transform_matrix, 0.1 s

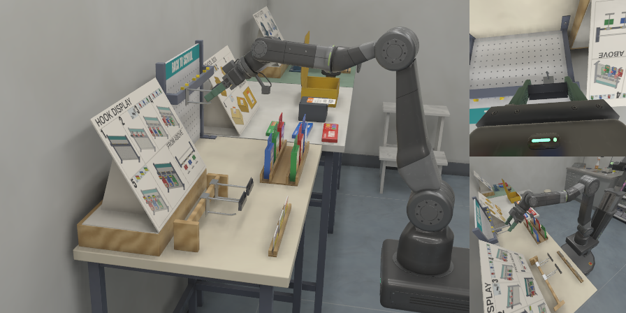R 715 -135 1057, 77 2 -63, -2 100 0, 68. Base. Camera 243 1537 1508, 22 -91 -35, -97 -24 1
matrix: -0.632 -0.023 0.775 0.715 -0.014 1.000 0.018 -0.135 -0.775 0.000 -0.632 1.057; gripper: 0.068
base: 0.000 0.000 0.000

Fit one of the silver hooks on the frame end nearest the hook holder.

matrix: -0.632 -0.023 0.775 0.715 -0.014 1.000 0.018 -0.135 -0.775 0.001 -0.632 1.056; gripper: 0.058
